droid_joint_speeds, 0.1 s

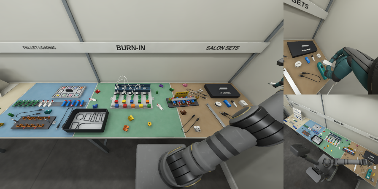R joints 69 34 15 41 -6 65 9, 360 -498 383, 15 2 -99, 41 -91 5, 3, tips 15 27 90, 15 48 92, 5 38 53. Torso joints 548. Base. Head 0 48. Camera 18 158 699, 67 0 -74, 0 -100 0

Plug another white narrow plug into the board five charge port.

[-0.07, 0.15, 0.11, -0.52, 0.01, 0.48, -0.56, 1.00, 0.000, 0.000, 0.000, 0.000, 0.000, 0.000, 0.000, 0.000, 0.000, 0.000, 0.000, 0.000, 0.00, 0.00, 0.00]
